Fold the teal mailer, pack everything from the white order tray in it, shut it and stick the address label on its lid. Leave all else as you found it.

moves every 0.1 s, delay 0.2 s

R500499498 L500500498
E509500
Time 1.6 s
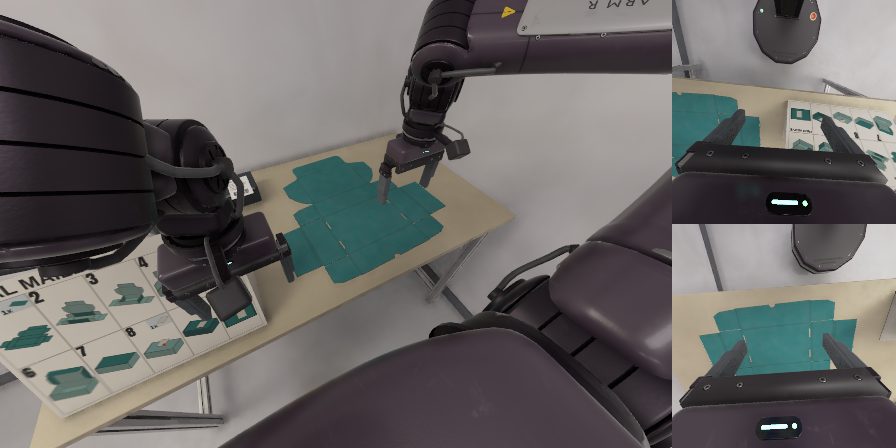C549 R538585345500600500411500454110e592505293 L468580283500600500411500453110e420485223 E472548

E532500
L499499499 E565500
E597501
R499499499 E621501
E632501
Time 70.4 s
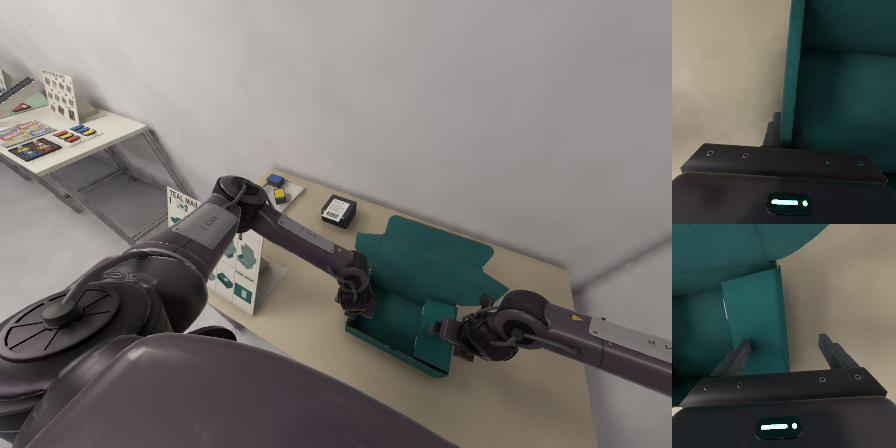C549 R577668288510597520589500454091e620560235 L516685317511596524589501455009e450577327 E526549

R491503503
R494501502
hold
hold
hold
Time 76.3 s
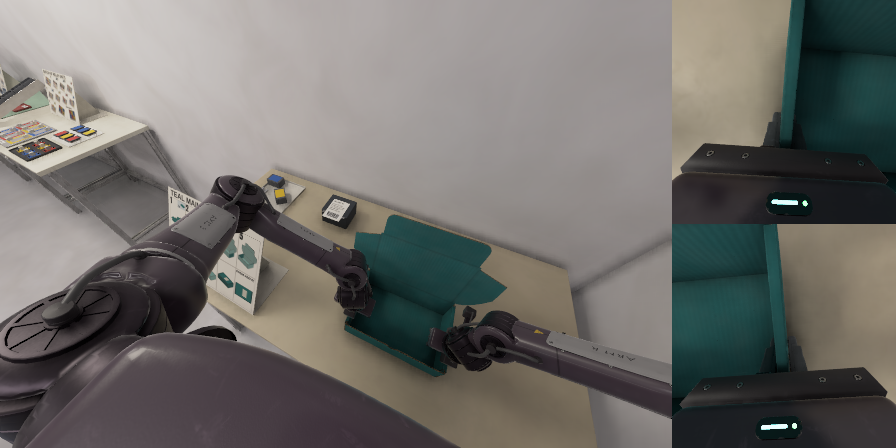C549 R577685289512596523590499456012e617570240 L516685319511597523589501455009e449577328 E526549

Re500498502
hold
hold
hold
R499506500505501497497
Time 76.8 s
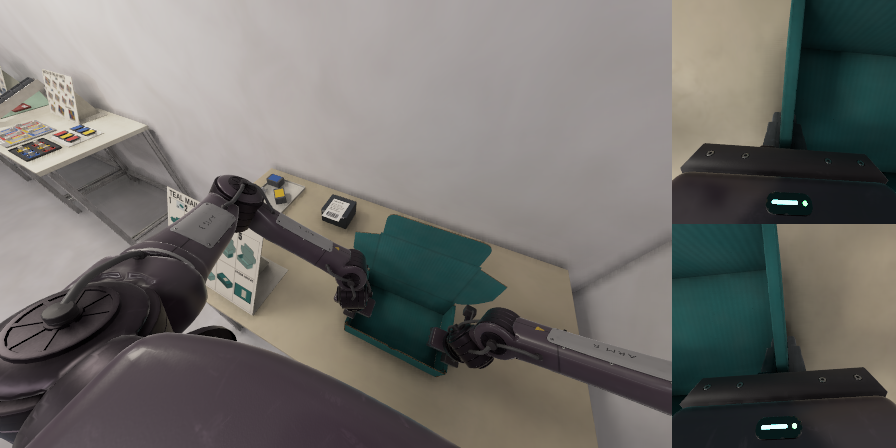C549 R576685288511597521590500456010e617569239 L515685318511597523590501455009e448577327 E526549

R500512500508501496500e499513494
R500514500507501497507e499514494
R500514499
hold
hold
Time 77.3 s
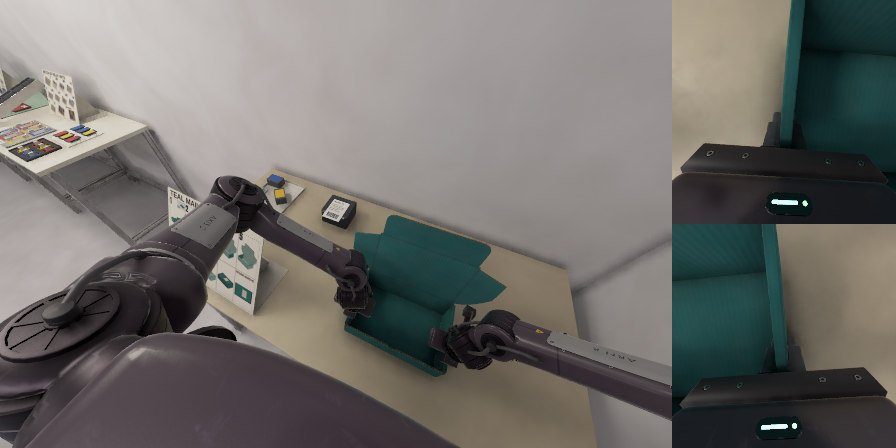C549 R577686289512597523590500456010e617571238 L516685318511597523590501456009e449577327 E526549

hold
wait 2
R500507501507501497531 L499500501500500500531
R500502502507500497500 L498500502
R500499502 L497498502
R500498501 L497496502
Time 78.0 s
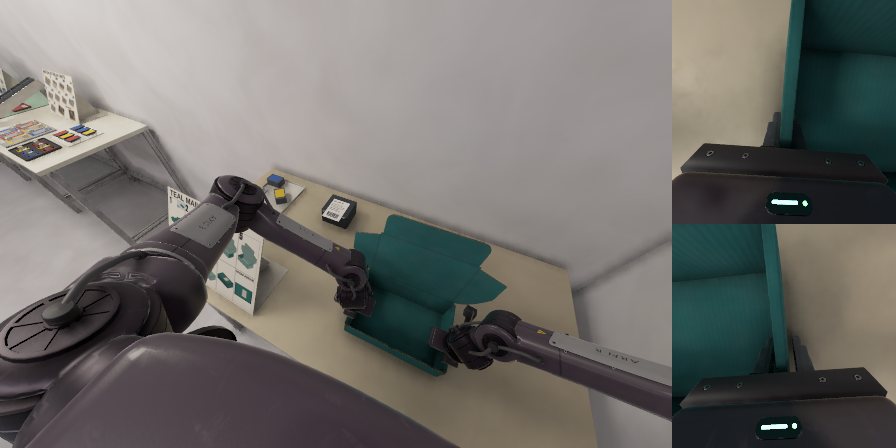C549 R576685289511597524590500456031e618571238 L515685318511597523590501456009e449577327 E526549

R500497500 L498494502
R499495499 L499493500
R499489498 L499487499
R500481499 L499478498
R500472498 L499466497
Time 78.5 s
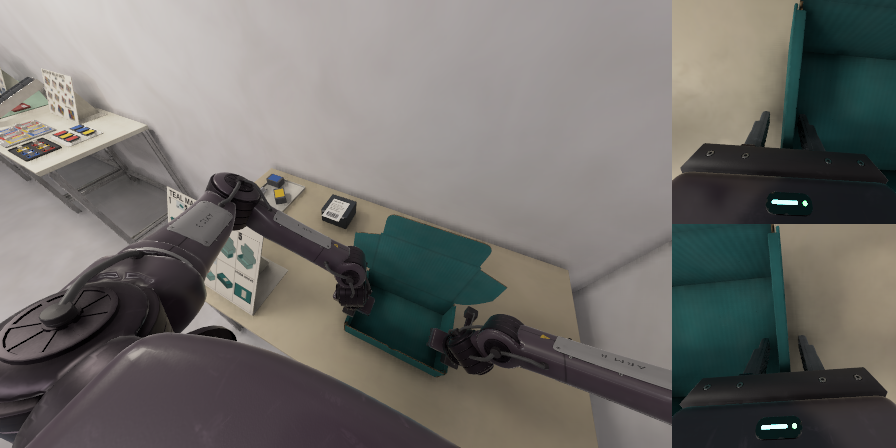C549 R576683288513595528590500456040e618570236 L514682318510597523590501456040e447576327 E526549

R499465498 L497457497500499500540
R499461498 L490454498500496501540
R499461496e504480496 L481458500500492501540e488478502
R502463490499500500500 L465475502500484501540e477484500
R506467482497500501500 L450492505501476501537e469492496
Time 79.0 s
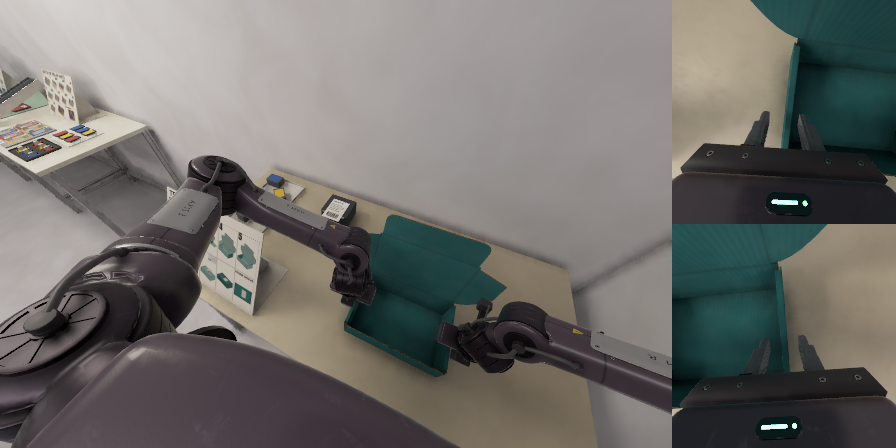C549 R576665288514595529590500456040e621563231 L512661318509597524591501459049e443567329 E526549

R510475472496500501500 L444500505502473501500e468490495
R513483464495500502500 L444501505502473500500e466489491
R515487461495500502500 L446501505503474500500e462495488
R515489464495500502500 L448502504504476501500e465498487
R512491472496500502500 L459502503503481500500
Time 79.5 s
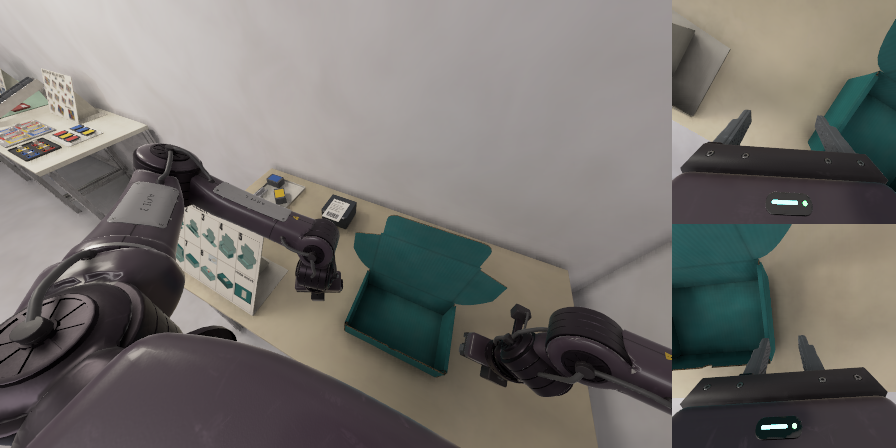C549 R581651274511597523590500456040e626554217 L485658321497596528600502504093e426560326 E526549

R508494480497500501500 L472501503502487500500
R503497490 L485500502502493500500
hold
hold
hold
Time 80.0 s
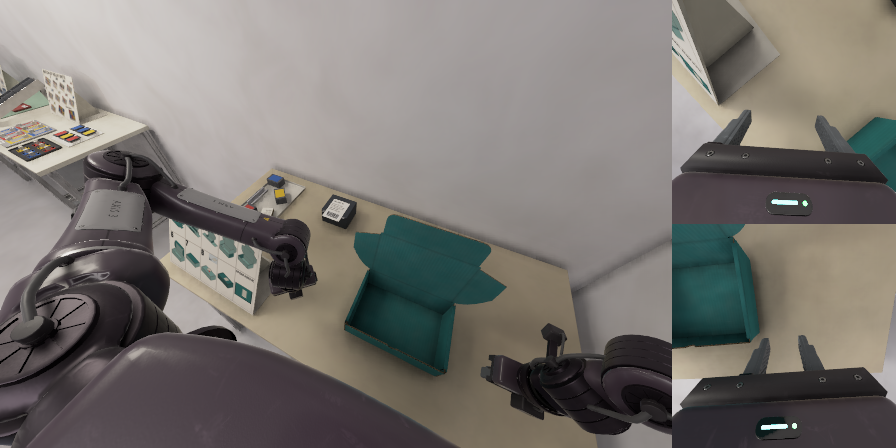C549 R586647264509598518590500456040e626553200 L469658323490595531595500530093e412560321 E526549

R500500498
hold
L498500498
hold
L498500499
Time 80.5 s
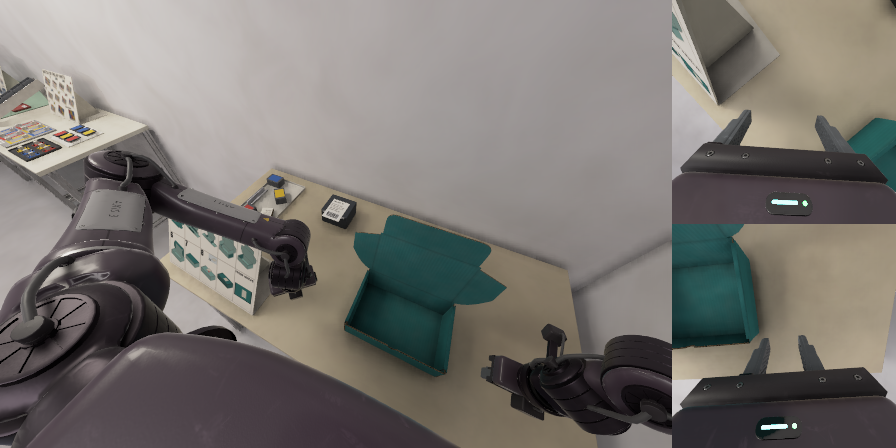C549 R586648263509598518590500456040e626553200 L469658323490595531595501530093e412560320 E526549

hold
hold
hold
B499504495
B498511485
B497520472
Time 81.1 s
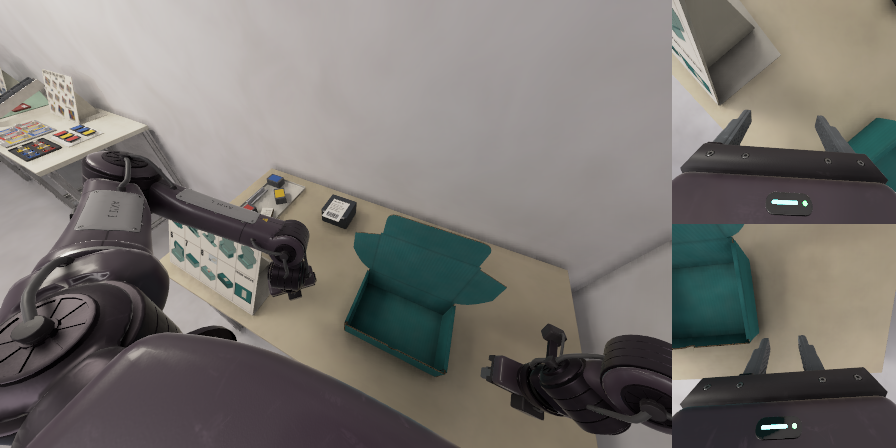C549 R586648263509598518590500456040e626553200 L468658323490595531595501530093e412560320 E526549

B495528461
B494535452
B493541444
B493547436
B493551430
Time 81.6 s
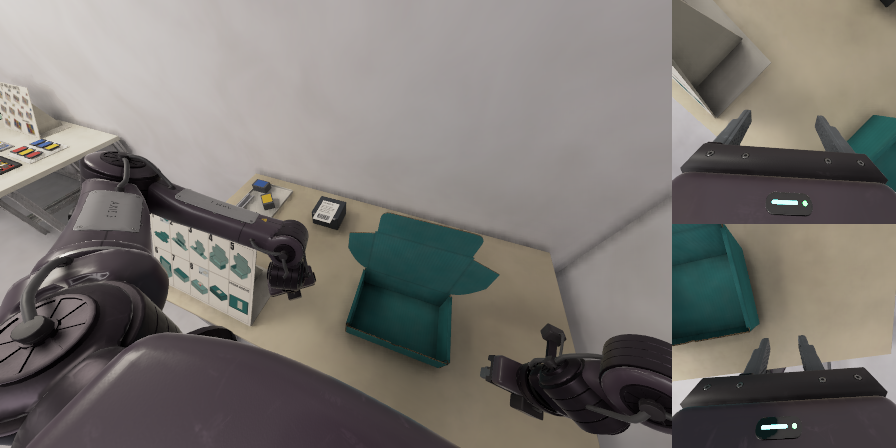C549 R585648264509598518590500456040e625553200 L468658323490595531595501530093e410560320 E526549

B493553426
B493555424
B493556423
B493554425
B493551429
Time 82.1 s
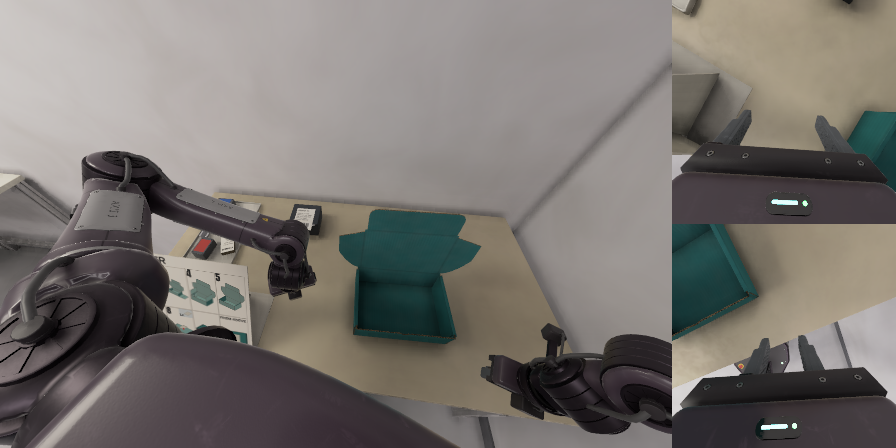C549 R586648264509598518590500456040e626553200 L468658323490595531595501530093e411560320 E526549

B493547434
B493542441
B494536449
B495530459
B496522470
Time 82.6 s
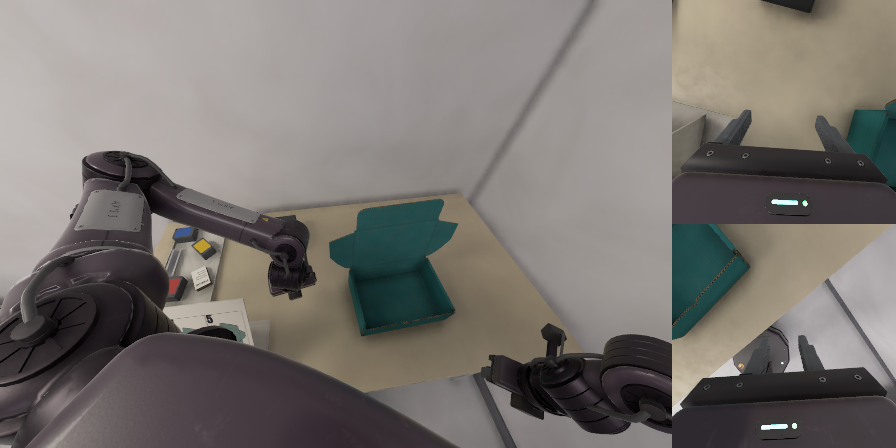C549 R586648264509598518590499456040e627553200 L469658323490595531595501530093e412560320 E526549

B498513482
B499505492
hold
L502499498
hold
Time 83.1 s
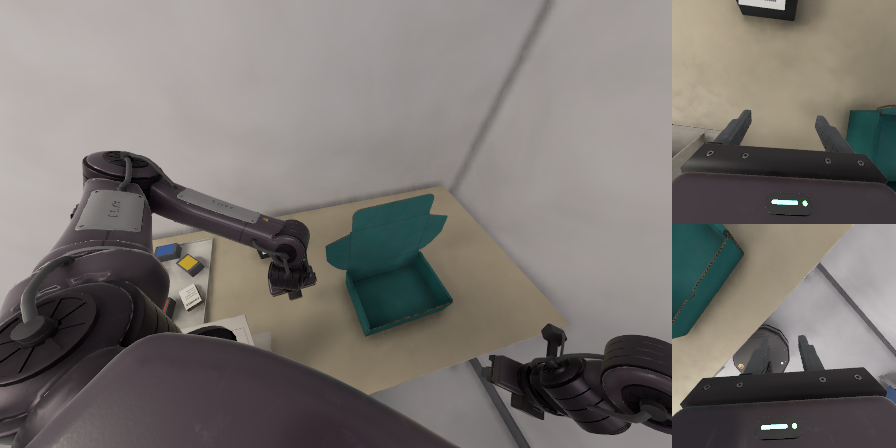C549 R587647263509598518590499456040e627553199 L469658323490595531595501530093e413560320 E526549

hold
hold
hold
hold
hold
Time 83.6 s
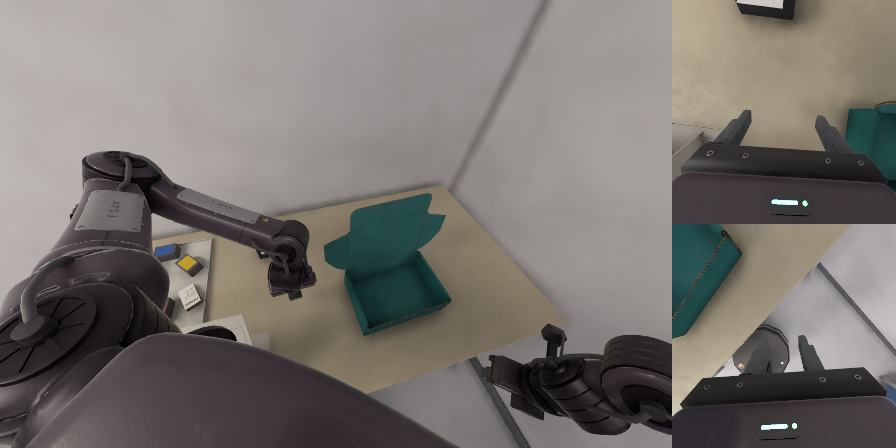C549 R586648263509598518590500456040e626553200 L468658323490595531595501530093e412560320 E526549

R500500499 L500500499
R500505499e500505502 L500505499e501505501
R499512499e500513501 L499512499e501513501
R499517499e500518501 L499517499e500518500
R499515499e500517501 L499515499e500517500
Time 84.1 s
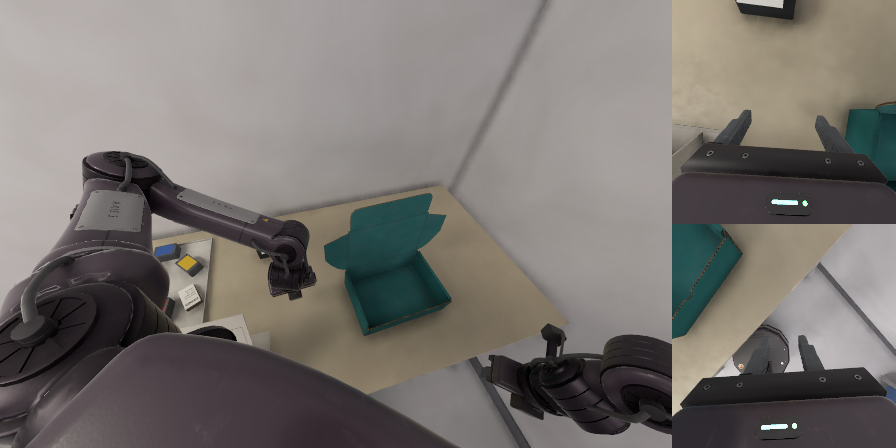C549 R586648264509598518590500456040e626553200 L468659323490595531595501530093e412560320 E526549

R500509499e500510501 L500509499e501510501
R500503499 L500503499
hold
hold
hold
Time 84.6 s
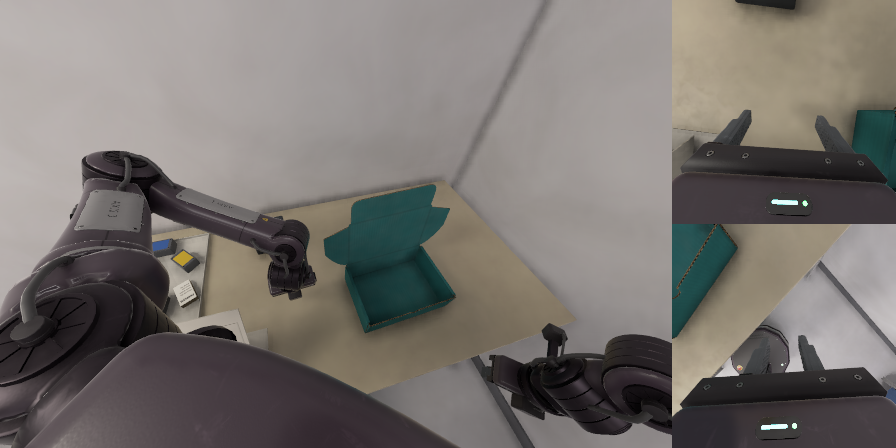C549 R586647263509598518590500456040e626553200 L468658323490595531595501530093e412560320 E526549

hold
L490498505
L479495512501500500500
L465492520
L454489527501500500500
L447488531502501500500
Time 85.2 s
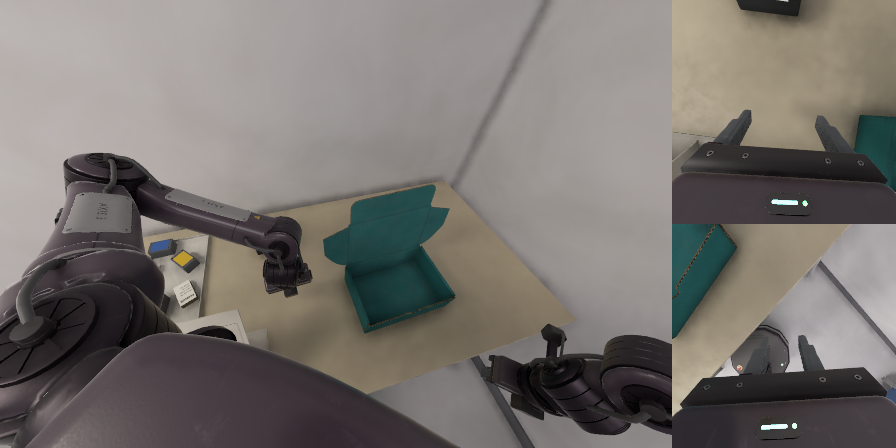C549 R586648263509598518590500456040e626553200 L464657325489594531595501530093e405559316 E526549

L444489532
L443491531
L442492529501500500500
L440494525e483501459
L438496522501501501500e488504465
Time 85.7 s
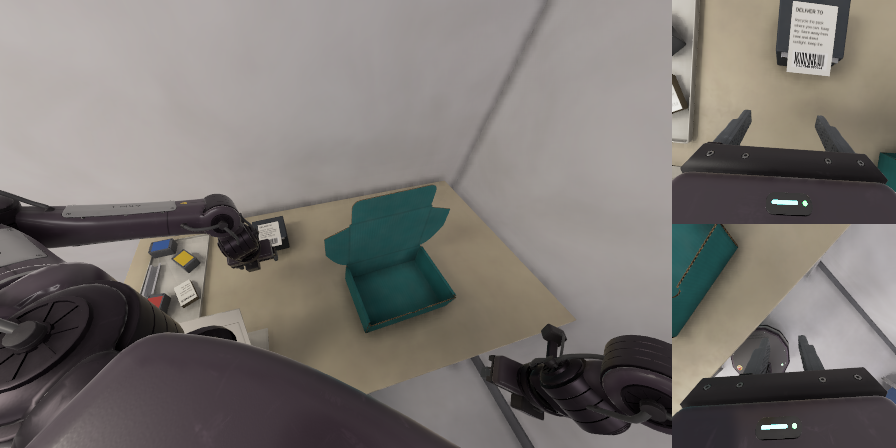C549 R586648264509598518590500456040e627553200 L436652342490594533596500529093e383555288 E526549

L438498518
L437500516
L437501516
L438501516e498499495
L438500515e500502500
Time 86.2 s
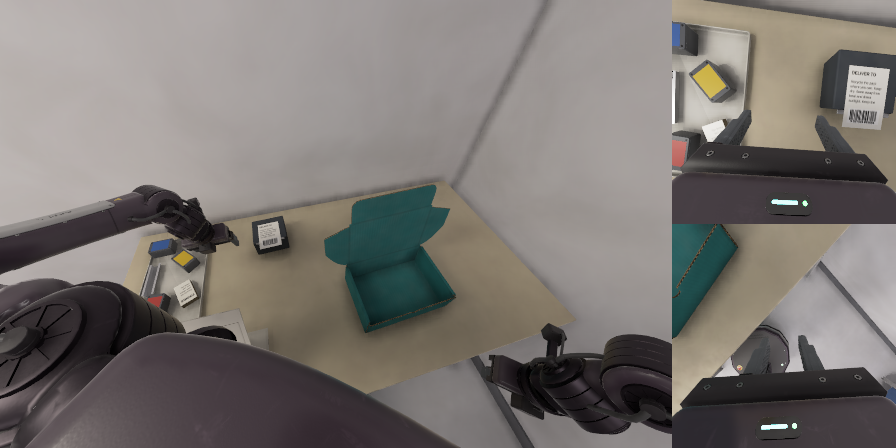C549 R586648264509598518590500456040e627553200 L402651355490594534596500529093e377555271 E526549

L438500515e501500505
L437501515e503499515
L438502515e506500522
L443503513
L449505511
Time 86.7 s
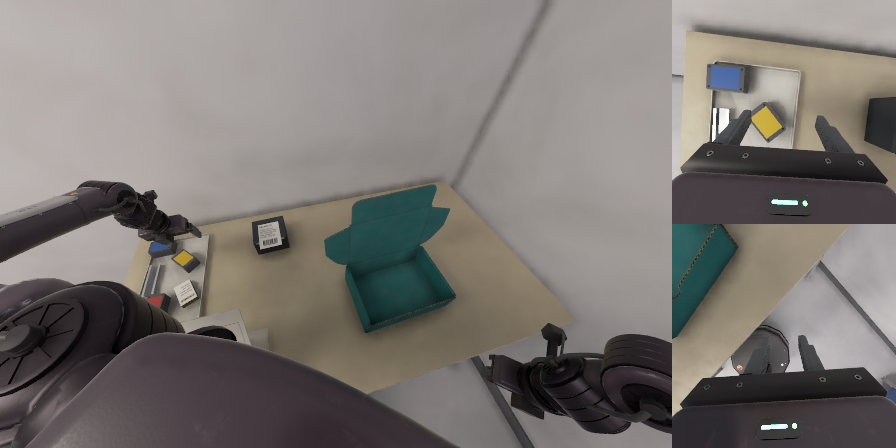C549 R586647264509598518590500456040e627553200 L367652364490594534596500528093e378554273 E526549

L457510507
L465513505
L473516502
L482516500
L492510498
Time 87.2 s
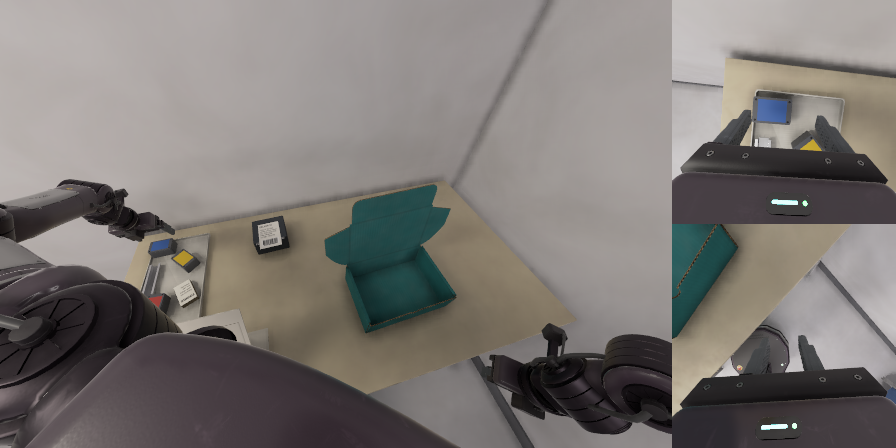C549 R587647264509598518590500456040e627553200 L341657370490594534596500528093e383555289 E526549

hold
hold
hold
hold
hold
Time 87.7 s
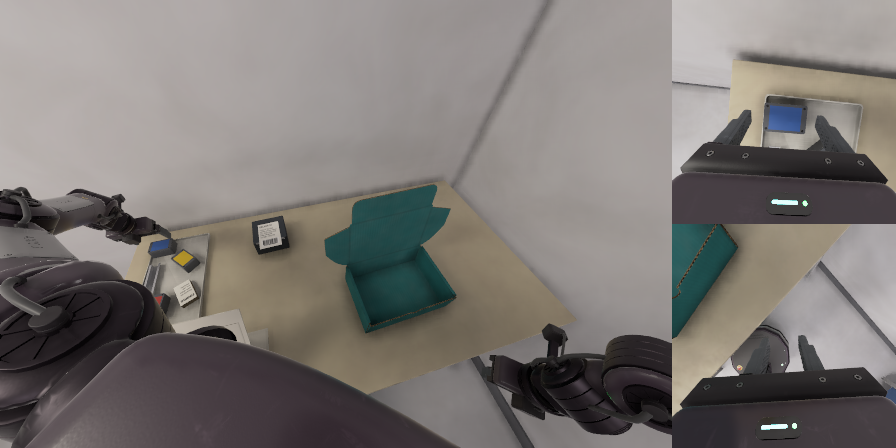C549 R587647263509598518590500456040e627553199 L336662370490593534596500528093e386558294 E526549

hold
L501498498
hold
hold
hold
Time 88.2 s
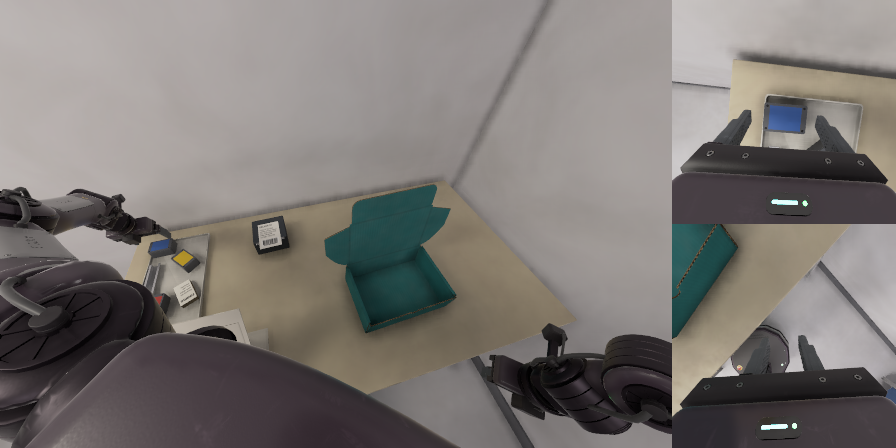C549 R587647263509598518590500456040e627553199 L336662370490593534596500529093e386558294 E526549

L502506499501501500500
L503514498
L502519498500501500500
L502520498
L502518498
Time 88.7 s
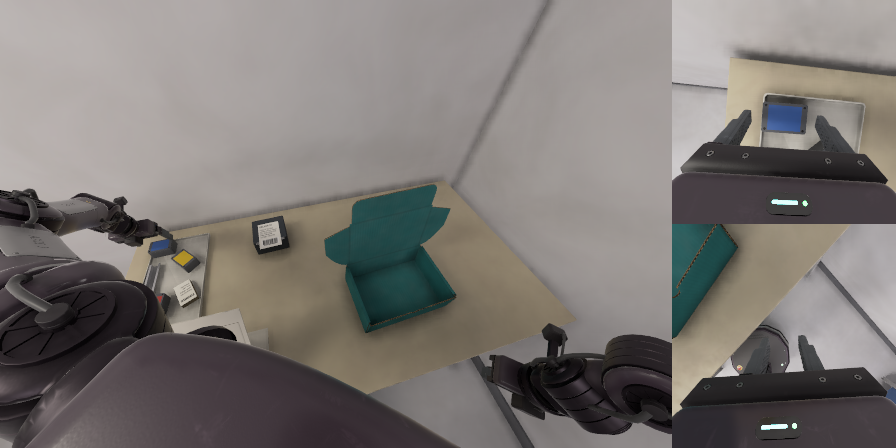C549 R587647264509598518590500456040e627553200 L336665370490593535596500528093e387559295 E526549

L501515498
L501508498
hold
hold
L501498499500500500460
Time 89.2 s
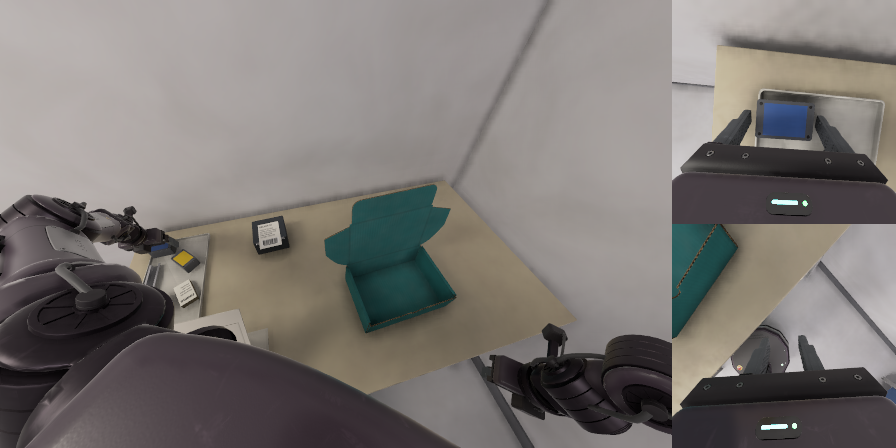C549 R587647263509598518590500456040e627553199 L337674370490593534596500527093e391566299 E526549

L501499499500500500460
L501499499500500500460
hold
L500498498500500500460
L500498498500500500490
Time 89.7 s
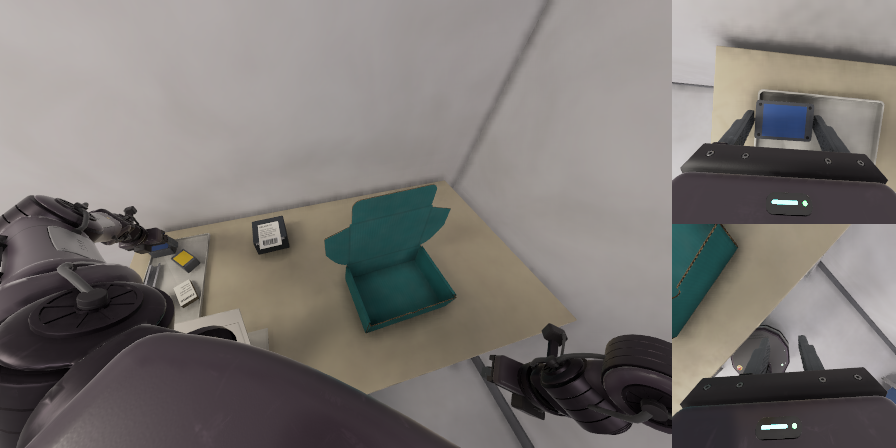C549 R587647263509598518590500456040e627553199 L337674370490593534596500527077e391566300 E526549

L500498498500500500490
L500498498500500500490
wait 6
L500498498
hold
hold
L499487498
L499474498501499501500
L500460498
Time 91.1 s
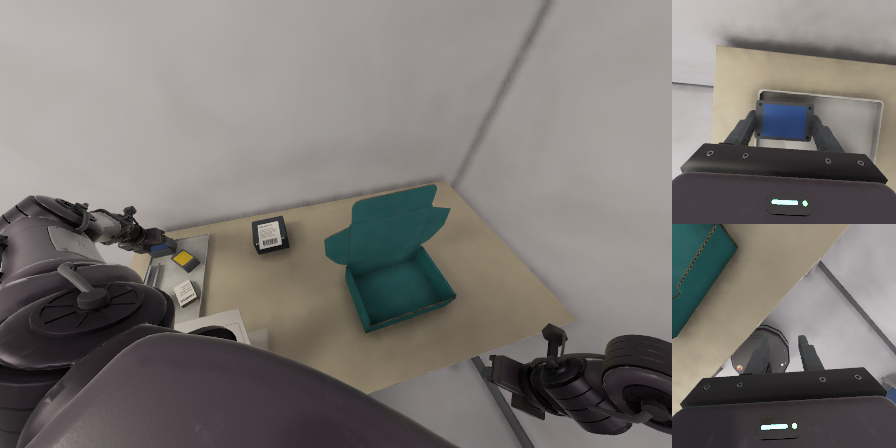C549 R587647263509598518590500456040e627553199 L337673370491594534596500527075e391566300 E526549

L507453498
L521455494
L537462490
L551475488
Re500500503 L561487487e493486474
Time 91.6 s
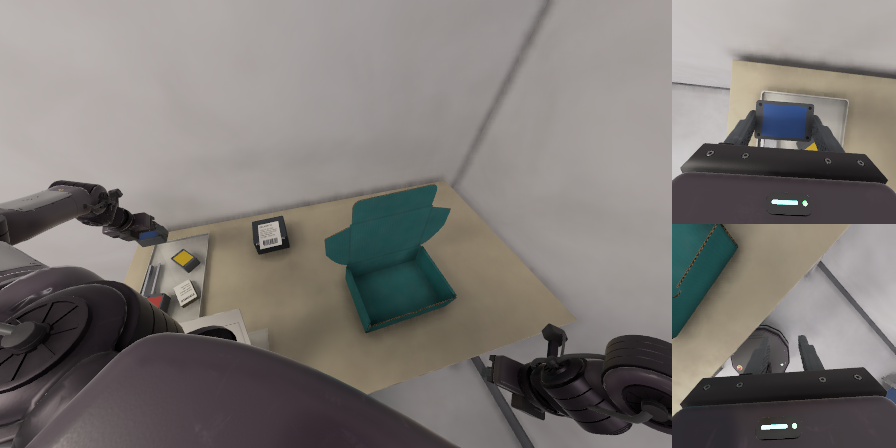C549 R587647263509598518590499456040e627553199 L342653368490593535596500528075e382555285 E526549

L565495486e496486482
L565498484e497494486
L564497485500500499500e498500490
L564497484e499500497
L564497484e500501502
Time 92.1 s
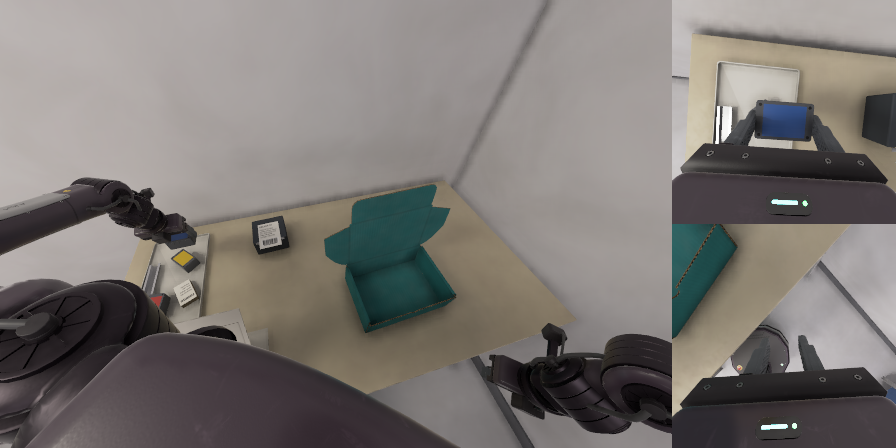C549 R587648264509598518590500456040e627553200 L375648361490593535596500528075e377551269 E526549

L564498484500499500500e502502509
L564498484e503503516
L564498482e504504521
L563498480
L562498479
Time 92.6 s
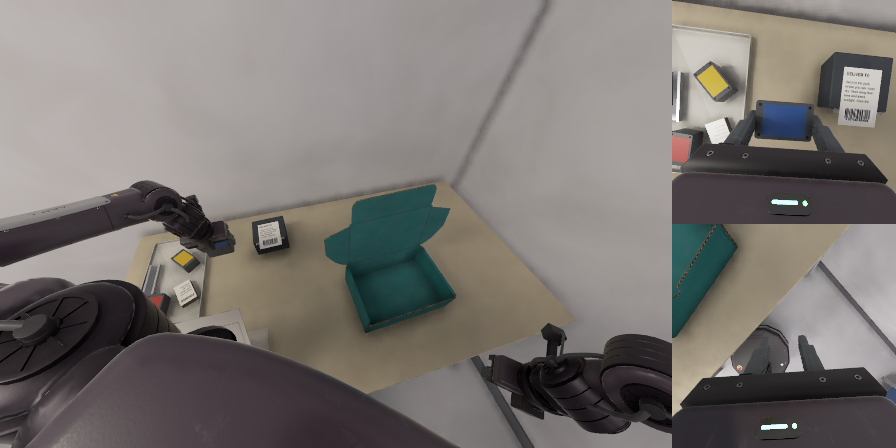C549 R586647264509598518590500456040e627553200 L410647352489593534596500529075e377552271 E526549

L561499476
L560499473
L559499471
L558499469e538509558
L556499468e549507561
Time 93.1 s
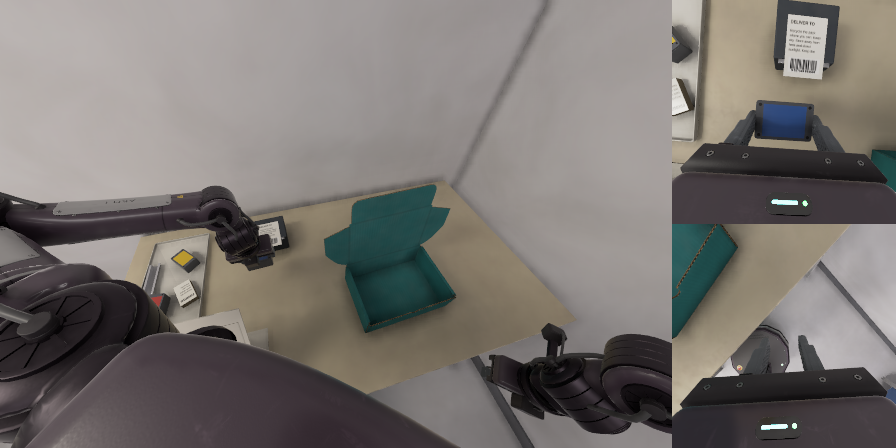C549 R586647264509598518590500456040e627553200 L443647339489593535596500529075e384554290 E526549

L554499470500499499500e561500559
L554500472e575493555
L553499476e584485547
L556499483e590477534
L561499491e592470519
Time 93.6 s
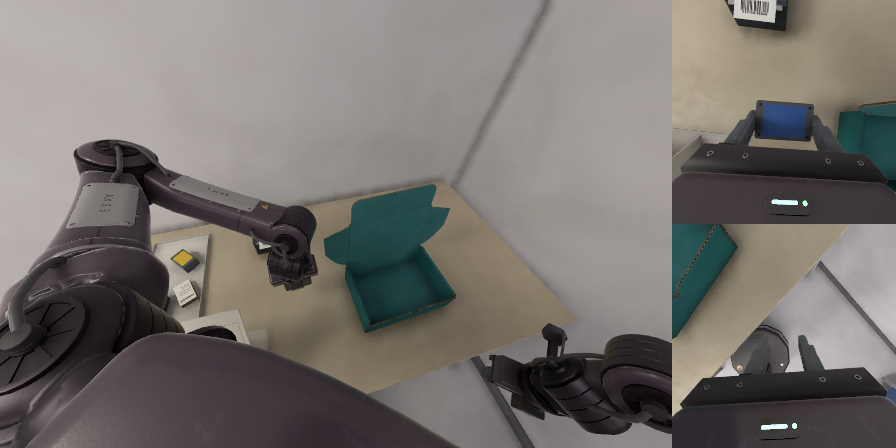C549 R586647263509598518590500456040e626553200 L474647324490593535596500529075e413555321 E526549

L563500500e585467505
R499499499 L562500509e573469494
L562499517e558483490
L561499520e546499490
L560499521
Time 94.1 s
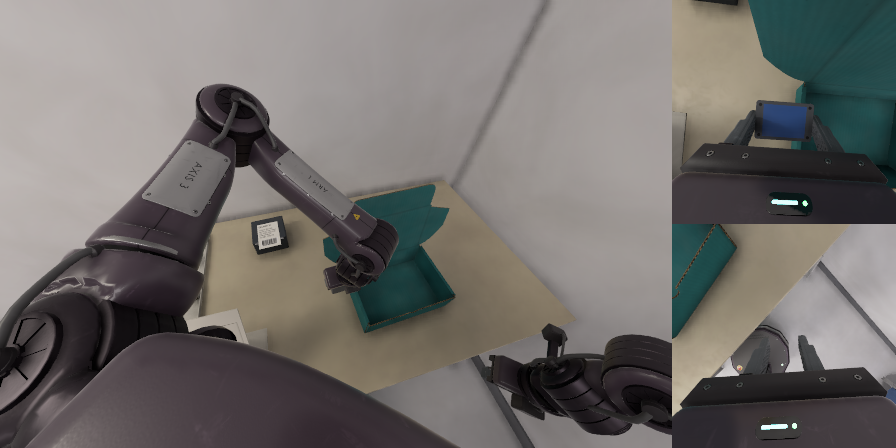C549 R586648263509598518590500456040e625553200 L507647324489593535596500530075e459540329 E526549

L560499521500501500500
L560500521
L560500520
L554505518
L543513515
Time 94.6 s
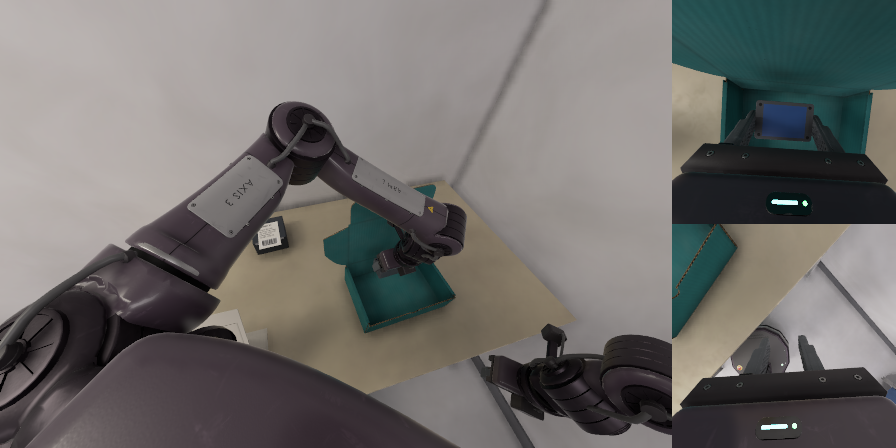C549 R586648263509598518590500456040e626553200 L541647336489593534596501529075e484543321 E526549

L526520510
L509523505
L499517501e504520496
L496507500
hold
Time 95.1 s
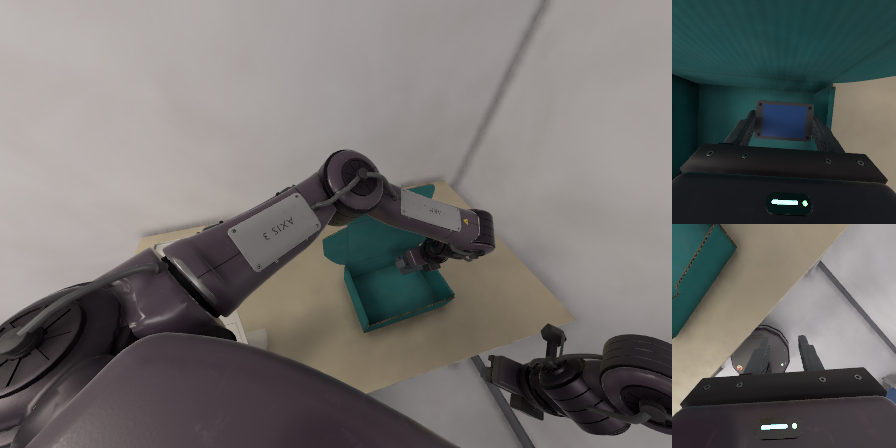C549 R585648263509598518590500456040e625553200 L558656342489593534596501529075e501555310 E526549

hold
hold
hold
hold
L496500500
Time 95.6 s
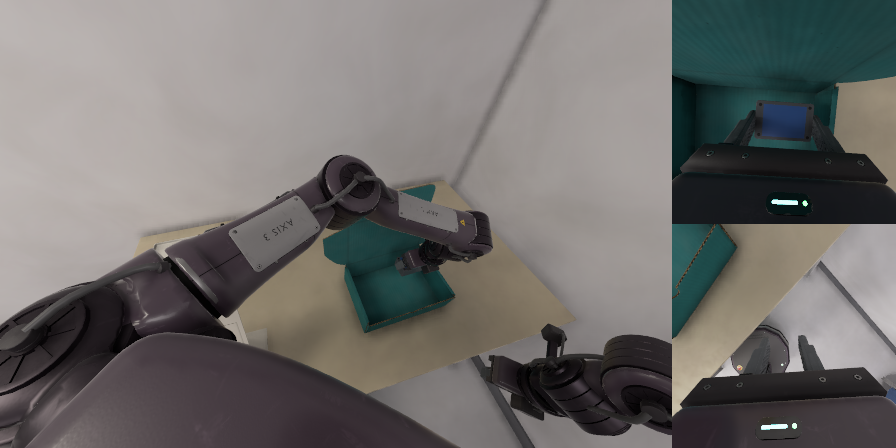C549 R585647263509598518590500456040e625553200 L558657342489593534596500529075e500557311 E526549

L495501501
hold
hold
L499500499
L499510499
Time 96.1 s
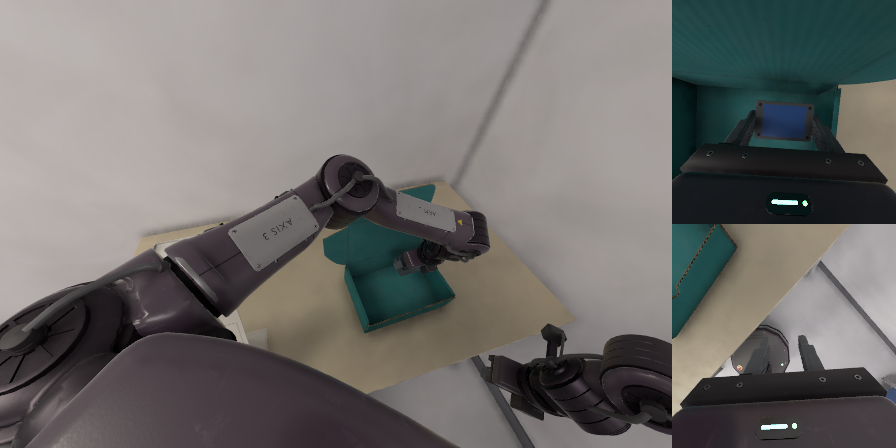C549 R586647263509598518590500456040e625553200 L557658342489593534596500529075e500557311 E526549

L498520499e502522495
L498525499500499499500e502528494
L498526499e501528492
L498523499e502525491
L497518499501500500514e504521490
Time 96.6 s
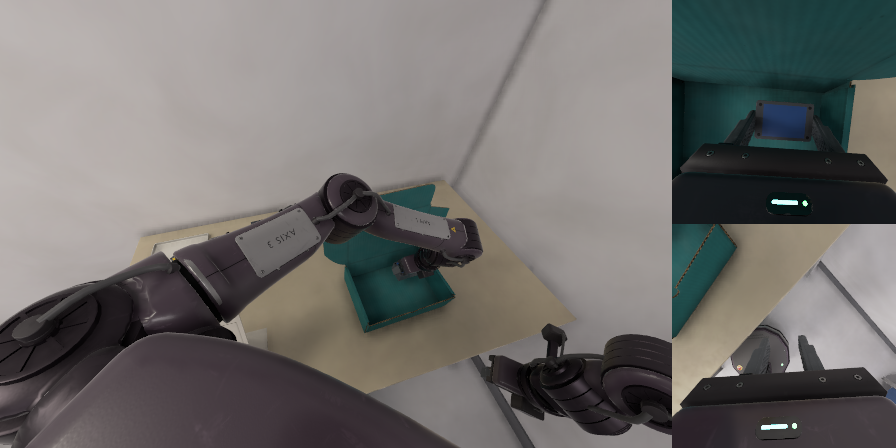C549 R585647263509598518590500456040e625553200 L557667342489593534595500530075e500564310 E526549

L498509499501500500513e502512493
hold
L498499500
hold
hold
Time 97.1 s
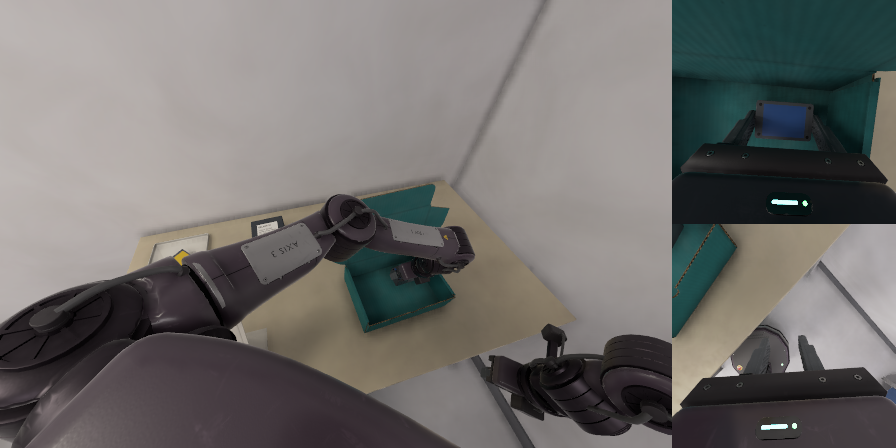C549 R585647263509598518590500456040e625553200 L557674342489593535595500530085e500573307 E526549

hold
hold
L499488498
L499476497
L497463495
L494455493
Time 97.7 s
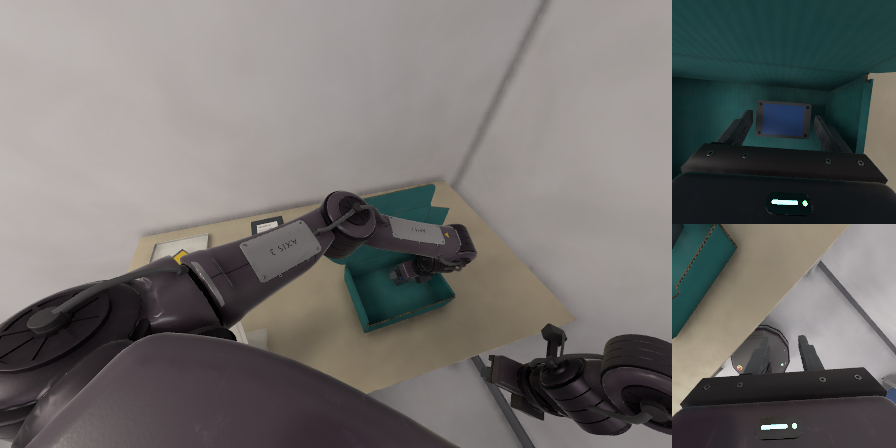C549 R585647263509598518590500456040e625553200 L557670342489593535595500530088e500571308 E526549

L481456490e482468520
L466465485e474461523
L450480482e469459520
L439493480e464468519
L436499479e463476516
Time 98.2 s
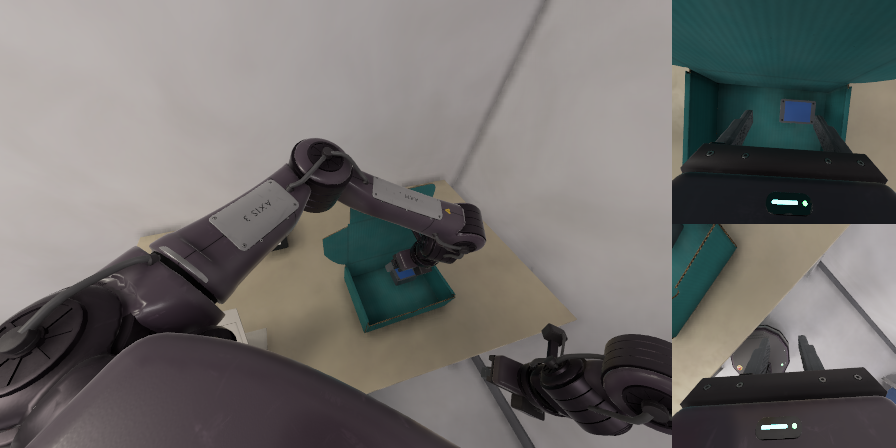C549 R585647263509598518590500456040e625553200 L547650336490593535596499529088e490554319 E526549

L436501479e463481513
L436500479e463488511
L436500479e460492510
L435501480e458494508
L435501482499500501483e454496506
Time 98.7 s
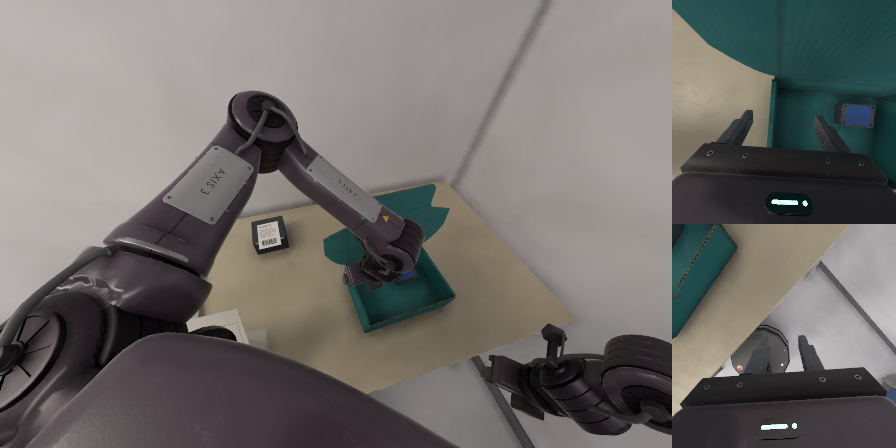C549 R586647263509598518590500456040e626553200 L513649325490593535596499530088e470542327 E526549

L435500491e448496502
L435500500e437495497
L437500512e425496489
L440499520e415498477
L446500523e420503468
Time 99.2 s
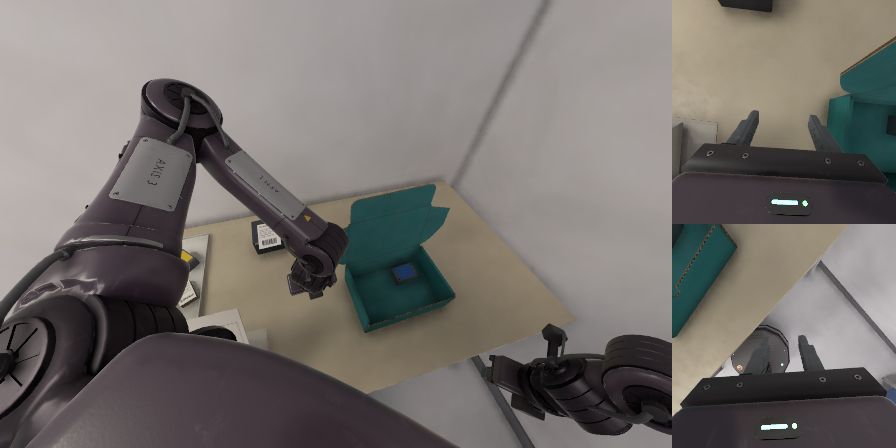C549 R586647263509598518590500456040e626553200 L478649321489593534596500529071e442538329 E526549

L454500522e424515459
L457499523e429527450
L454499523501499500500e437535441
L452500524501498500500
L448501523500496500500e463534442
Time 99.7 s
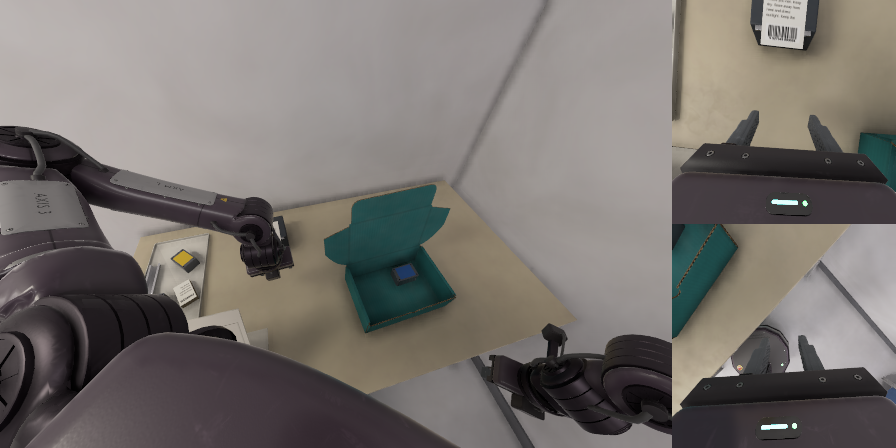C549 R586647263509598518590500456040e626553199 L452649334490594534595500530071e398545309 E526549

L442501522499493500500e477519452
L436501520499489500500e486504464
L437500519500486500500e492500475
L436501515500483501500
L436501512500480500500
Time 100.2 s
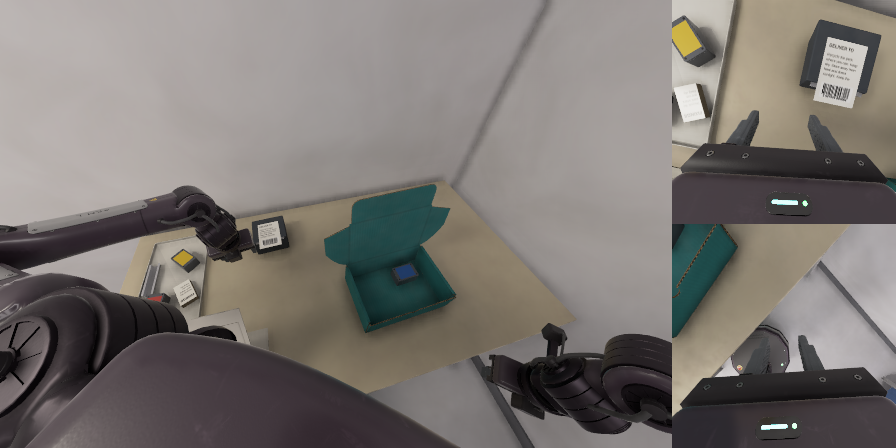C549 R586647264509598518590500456040e627553200 L421650347486594531590500543071e380558280 E526549

L436502510500478500500
L436502509500477501500e499502499
L440503508501479501500
L446506507501483502500
L455511505501487502500
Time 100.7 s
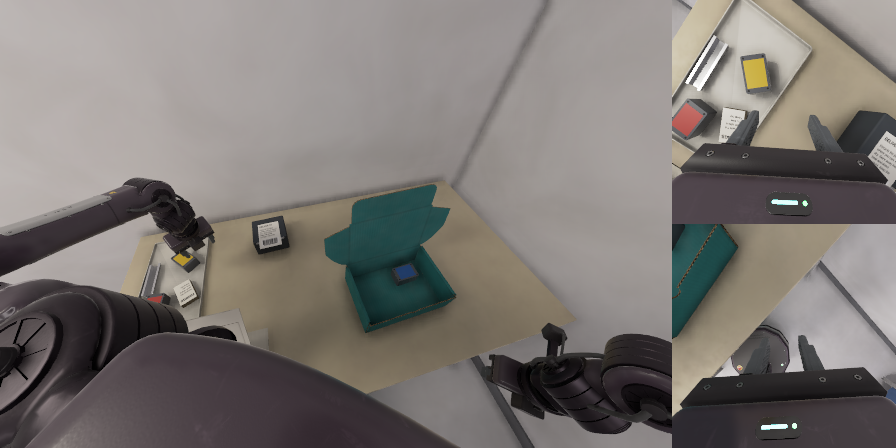C549 R586647264509598518590500456040e627553200 L385652354475594523567500574071e378559273 E526549

L464514503501491501500
L474516501501496501500
L482516499
L491510498
hold
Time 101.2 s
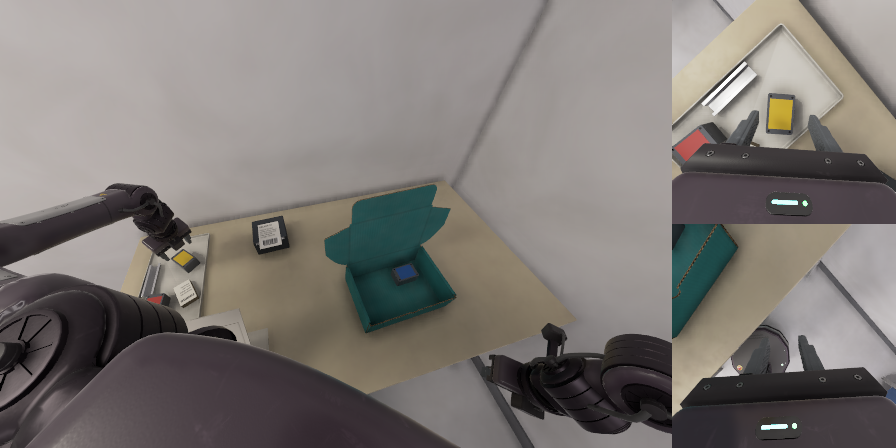C549 R586647264509598518590500456040e627553200 L364660356470593519553500585071e379558278 E526549

hold
hold
hold
hold
L502499499
L503499499
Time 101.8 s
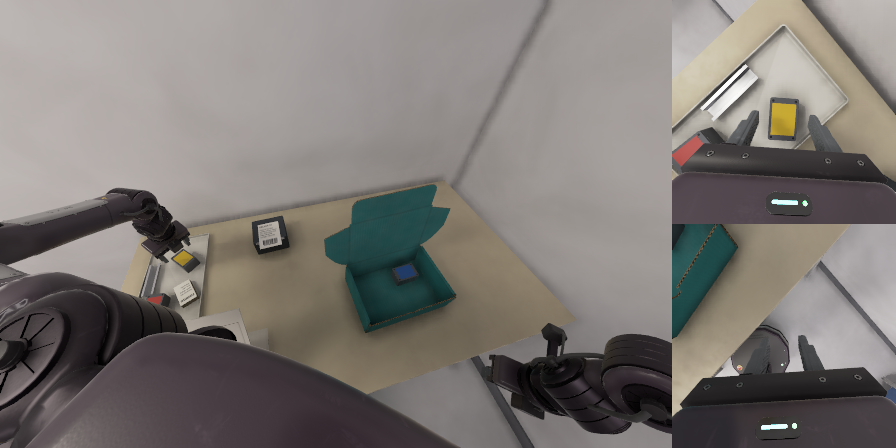C549 R586647264509598518590500456040e627553200 L363661356469593519553500585071e379557279 E526549

L503498499
hold
hold
hold
L501507498
L502514497e504495514
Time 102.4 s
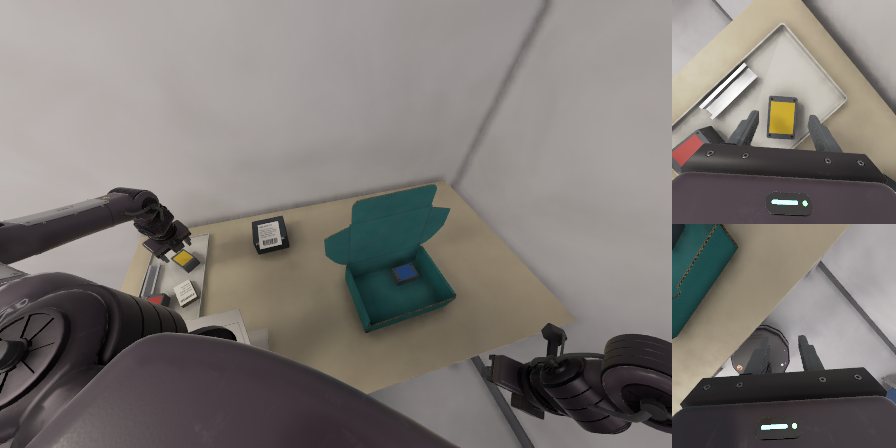C549 R586647264509598518590500456040e627553200 L364661356469593519553500585071e379557279 E526549

L502518498e506494518
L501520498e507497519
L501518499
L501515498
L500508497
